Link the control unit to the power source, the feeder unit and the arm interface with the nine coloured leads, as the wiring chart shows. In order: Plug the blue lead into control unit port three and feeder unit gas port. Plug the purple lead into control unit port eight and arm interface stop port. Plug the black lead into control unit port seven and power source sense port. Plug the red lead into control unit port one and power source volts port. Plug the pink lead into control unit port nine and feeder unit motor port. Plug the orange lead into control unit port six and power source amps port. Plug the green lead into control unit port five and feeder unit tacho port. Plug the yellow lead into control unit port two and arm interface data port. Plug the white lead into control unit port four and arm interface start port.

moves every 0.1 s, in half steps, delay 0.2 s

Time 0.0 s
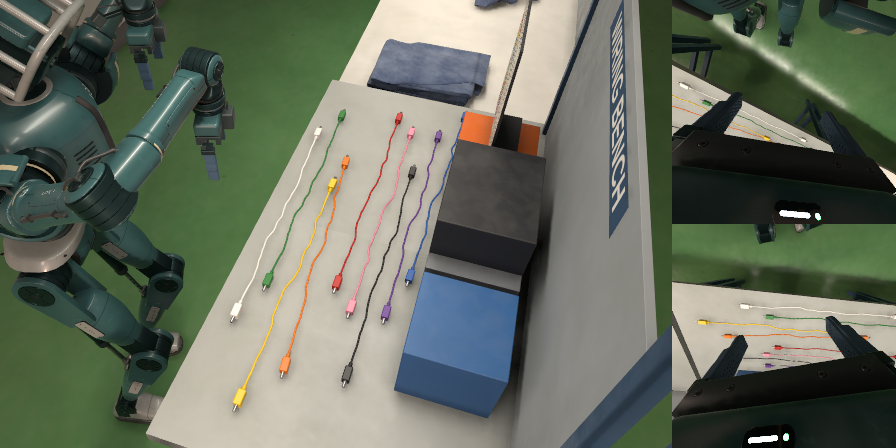C550 R442713472500600500498500600110e411670404 L399703533500600499497501600110e387669604

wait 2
L498502496498500502500
L497504490492500503500
L495506482487498507500
L494508474481498509500
L492508467477498510500e499512510
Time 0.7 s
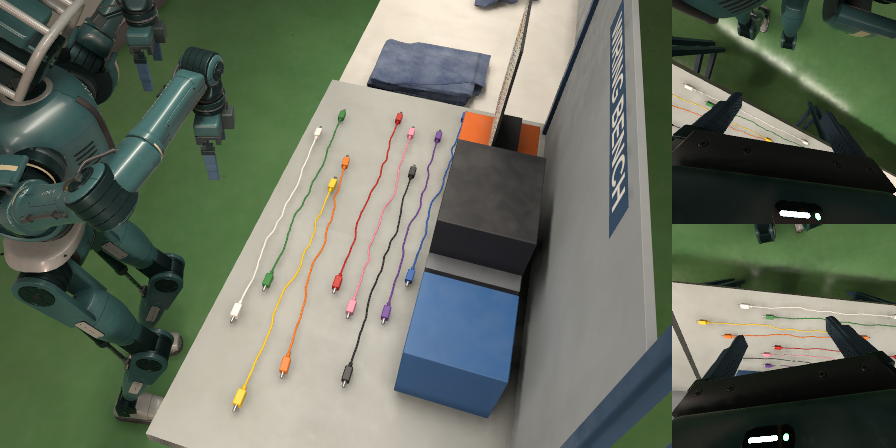C550 R442713472500600500498500600110e411670404 L399704531498600495497505600110e387670604

L491506461473496514500e497512512
L489502455467494518500e499518512
L489498449463490519500e501524514
L492492445458488521500e501528516
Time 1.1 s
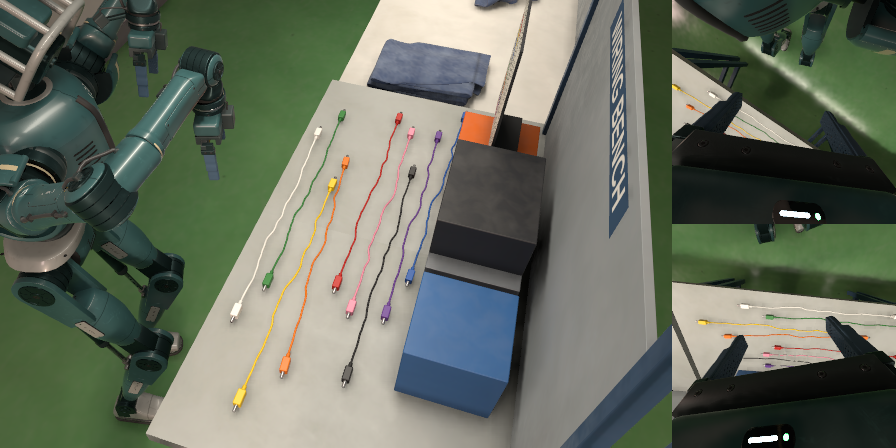C550 R442713472500600500498500600110e411670404 L397705524490597477493522597110e388672606

L496486442456486523500e501528516
L500476440452482527500e497528518
L508466440450478529500e494530522
L518458445446474528500e495534520
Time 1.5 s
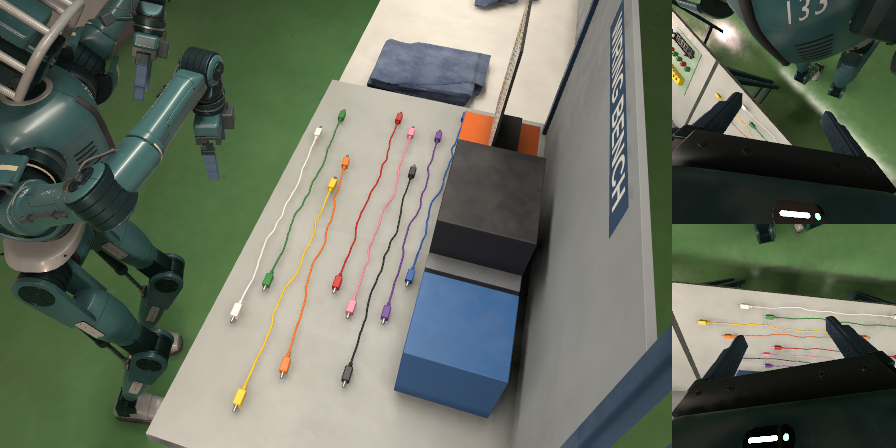C550 R442713472500600500498500600110e411670404 L396702510477579443475552582110e388679610

L530452450446470530500e493536522
L545446459446464532500e491536519
L562442470446460534500e491540521
L577444485445454536500e487540521
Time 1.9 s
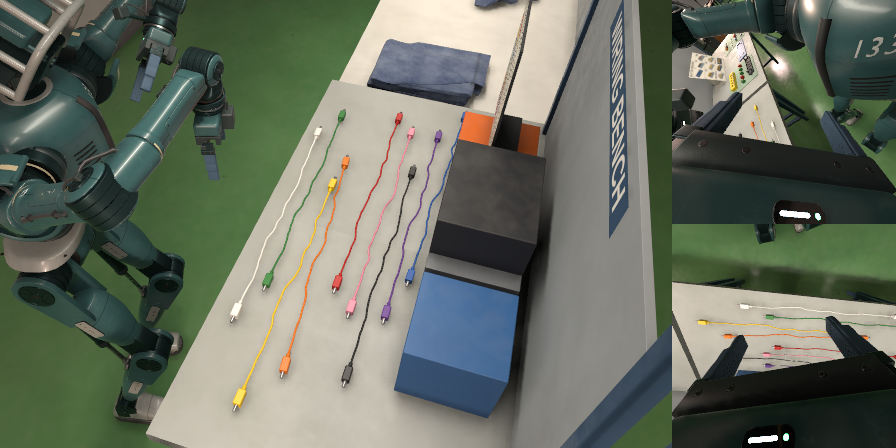C550 R442713472500600500498500600110e411670404 L402692499480544412447570547110e386686614

L592450502447450536500e483538521
L605460519451446539500e483536517
L618474536453442539500e481536519
L625492555457440539500e479534517
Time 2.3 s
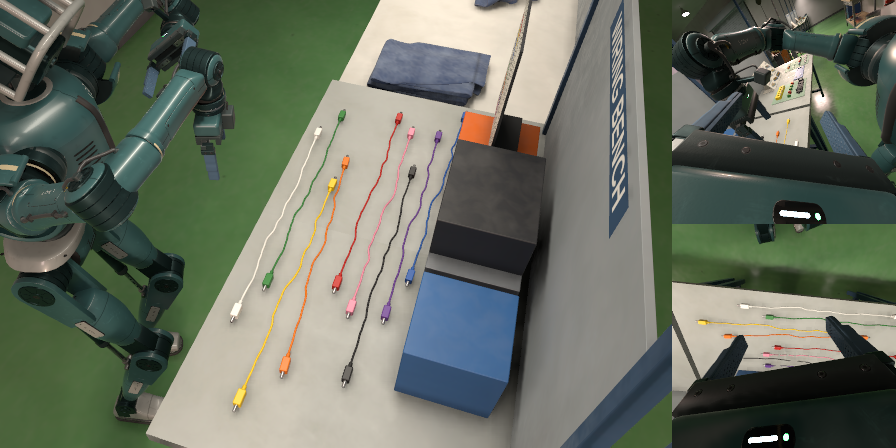C550 R442713472500600500498500600110e411670404 L422681499509504400420560495110e383694618

L625512573461436541500
L622534591467434544500
L613554604471434542500
L600574613475434542500e475532514
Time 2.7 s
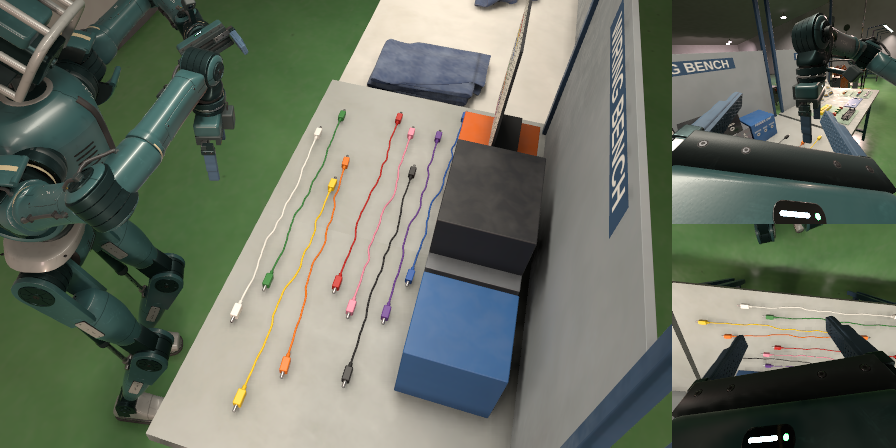C550 R442713472500600500498500600110e411670404 L445682512549486414419530449110e380700621

L584592620481434543500
L566604625487434543500
L546612625489436543500
L524618624493440544500
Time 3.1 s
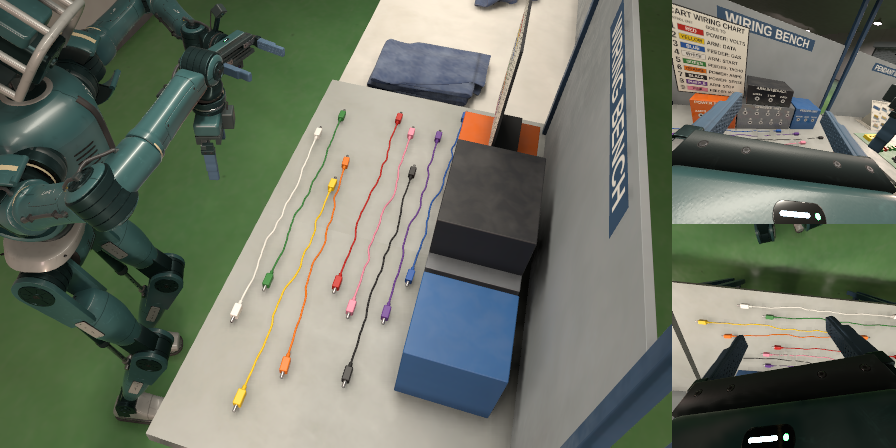C550 R442713472500600500498500600110e411670404 L467702541590499456456493411110e373707624

L504618619497444542500
L486612609501448540500
L475606601504452536500
L464596592504456534500
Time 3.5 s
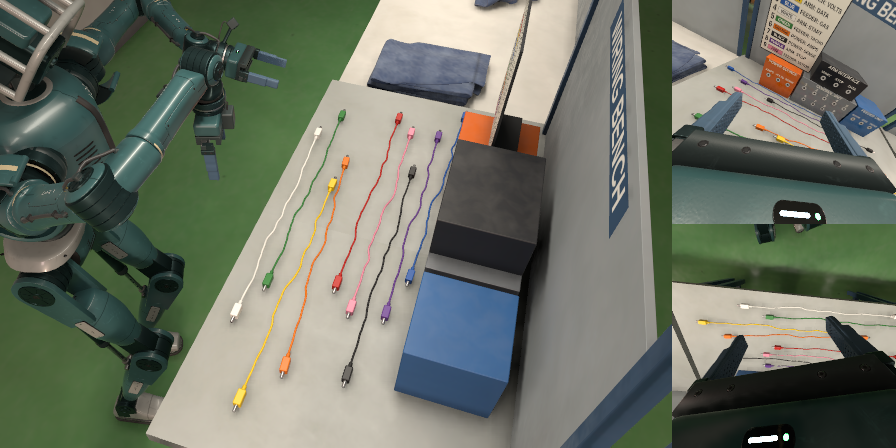C550 R442713472500600500498500600110e411670404 L468728567596528496501482402110e367710626

L456584583504460532500
L453572571506464530500
L454560559506470526500
L457550549506476522500
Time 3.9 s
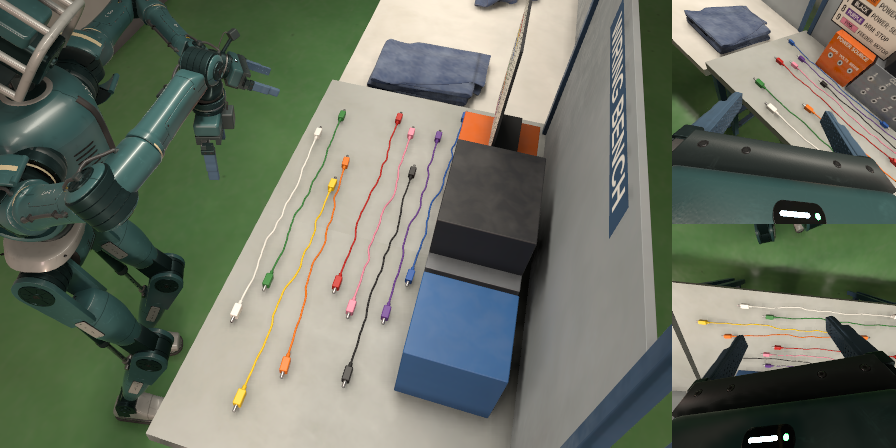C550 R442713472500600500498500600110e411670404 L460745583585548521531487406110e364711626

L463538540505480518500
L470530530505484514500
L479520521503488510500
L487510511502494506500
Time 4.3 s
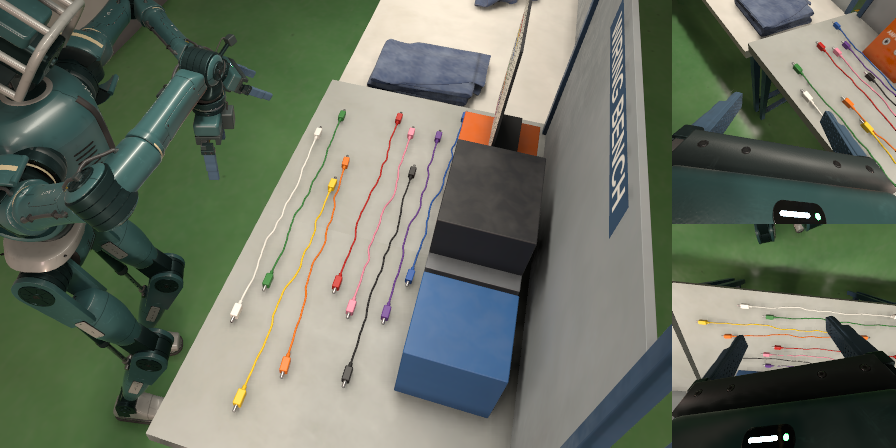C550 R442713472500600500498500600110e411670404 L451755593571560537548497412110e362712626

hold
hold
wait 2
R498502504502500500500
R497504512506502502500
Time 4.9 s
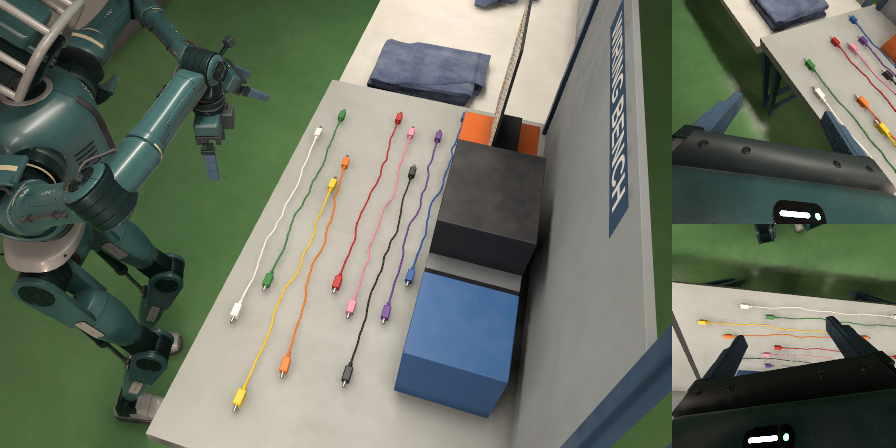C550 R442713472500600500498500600110e411670404 L449757595567562540551500414110e362712627

R495508520510502505500e500500500
R490510525514504505500e498498498
R488512535518506505500e500502496
R485514541522508507500e502504498
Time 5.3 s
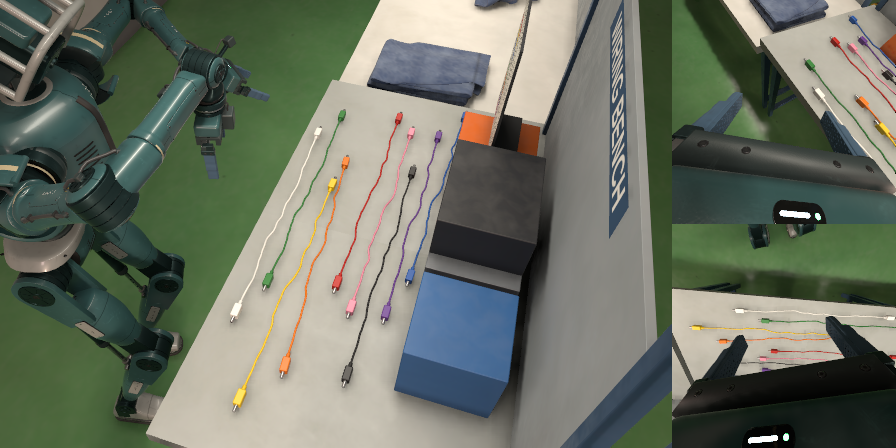C550 R441715476498600507500493600110e411670404 L449757595567562540551500414110e362712627

R483514549525508512500e502504498
R480512555529510514500e502506496
R476510560531514514500e502506496
R476506564533518518500e500506494
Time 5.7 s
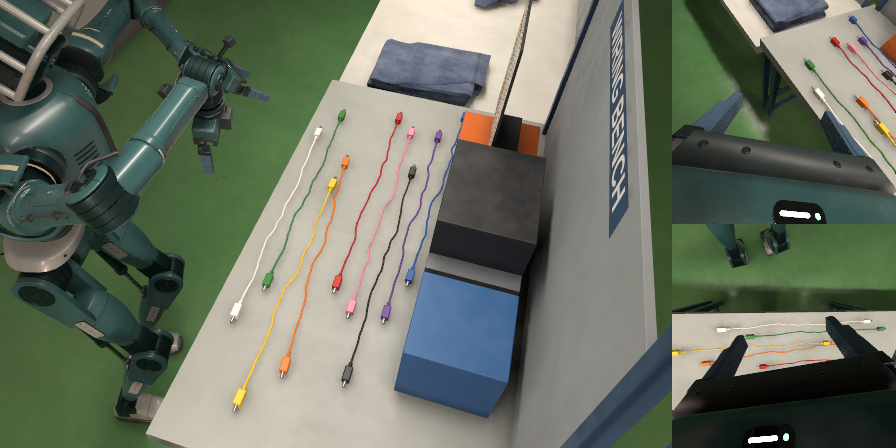C550 R437717484492597523506478597110e412671404 L449757595567562540551500414110e362712627

R475502568537522521500e502508494
R477496571538526525500e502508494
R481490569540530529500e500508494
R487484569542534531500e501510492
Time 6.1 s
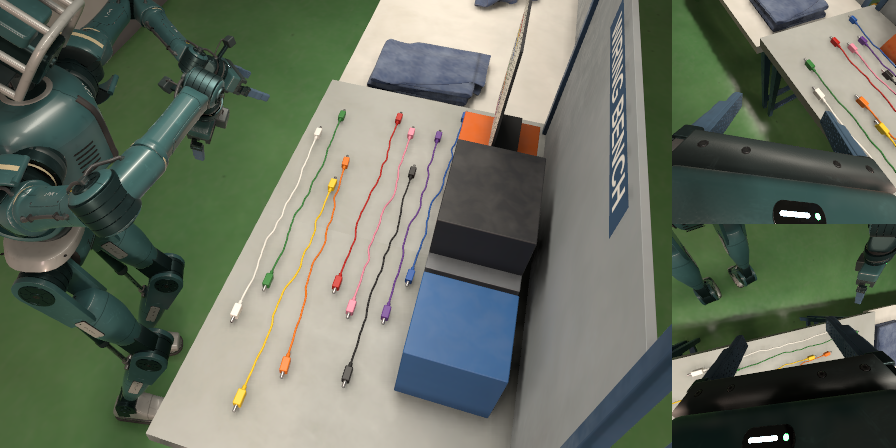C550 R431718501483584552528454584110e412673403 L449757595567562540551500414110e362712627

R495480566542538533500e503510492
R504476558540542537500e503510492
R517474551539546539500e503512492
R529476544537550541500e503512492
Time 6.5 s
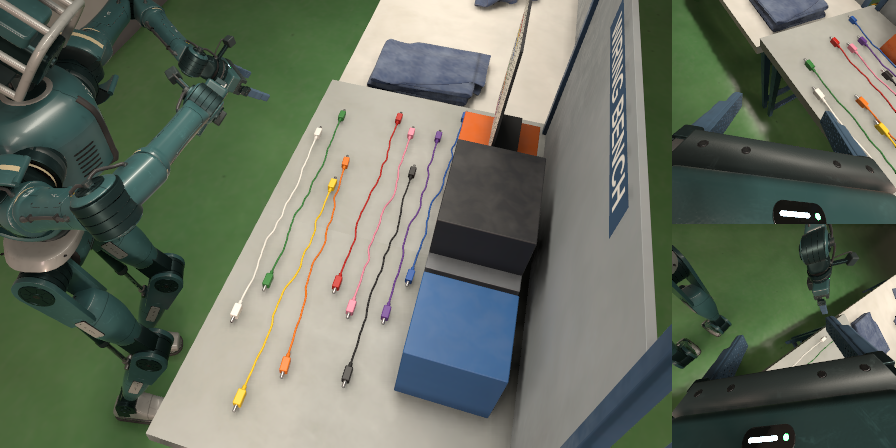C550 R430714515484560578561444556110e413674402 L449757595568562540551500414110e362712627

R540482533535554545500e503512492
R553488518533558546500e503512492
R564496504531562544500e503510492
R571508489529564544500e503512492
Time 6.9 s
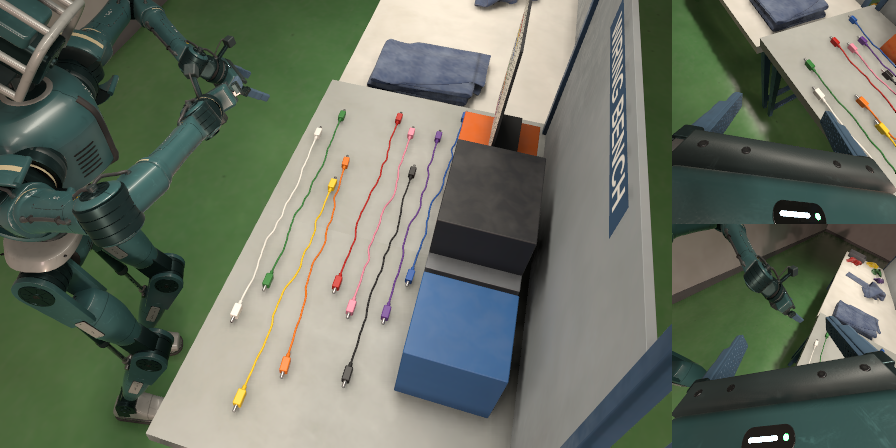C550 R438710522504534594591461511110e413677401 L449757595567562540551500414110e362712627

R574522473525566544500e501512492
R575536457521568544500
R572548443517568541500
R565558430513568539500
